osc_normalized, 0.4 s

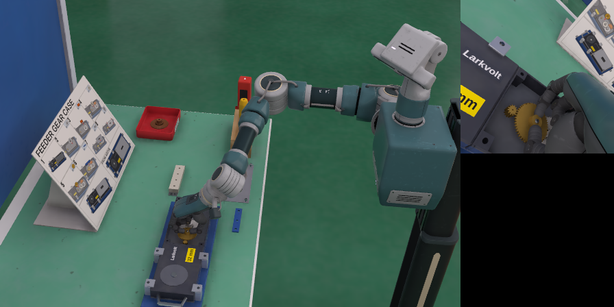R 606 97 35, 2 -1 -100, 100 -1 2, 4, tips 18 33 107, 20 58 108, 7 45 63, -10 43 56, -22 42 51. Base. Camera 400 1291 1236, 6 -79 -60, -99 -10 3

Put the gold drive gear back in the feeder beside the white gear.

[-0.001, 0.000, -0.014, 0.000, 0.000, 0.000, 0.87, 0.004, -0.035, 0.021, -0.006, 0.068, 0.038, 0.000, 0.000, 0.000, 0.000, 0.000, 0.000, 0.000, 0.000, 0.000, 0.000, 0.000, 0.000]
